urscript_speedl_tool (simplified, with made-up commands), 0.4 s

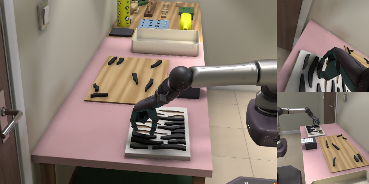R 33 717 1225, 0 100 -1, -93 0 38, 26, tips 15 19 125, 15 75 125, 6 43 74, -10 40 66, -21 39 59. Base. Camera 774, 1 42 91, 100 -2 0

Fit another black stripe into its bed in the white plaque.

speedl(in_tool([-0.138, 0.176, -0.021, -0.03, 0.08, 0.60]), a=5)
rq_move(187)
set_thumb([0.000, 0.000, 0.000])
set_index([0.000, 0.000, 0.000])
set_middle([0.000, 0.000, 0.000])
set_ring([0.000, 0.000, 0.000])
set_little([0.000, 0.000, 0.000])
set_base([0.000, 0.000, 0.000])
